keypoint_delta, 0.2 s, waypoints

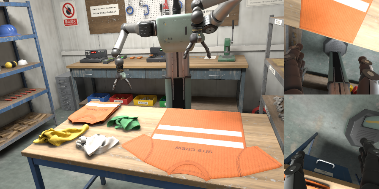R -223 575 1850, 0 100 0, 99 0 15, 126, tips 0 -75 145, 23 74 147, 0 74 147, -23 74 147. L 328 257 1392, 0 100 0, -99 0 12, 126, tips 0 76 145, 23 -74 147, 0 -74 147, -23 -74 147. Base. Camera 1449, -3 33 94, 100 8 0

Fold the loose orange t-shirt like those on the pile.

R496493486502499487497499512t500503502i500498501m500498501r500498501 L496507505499501484501501517t500496502i500502501m500502501r500502501
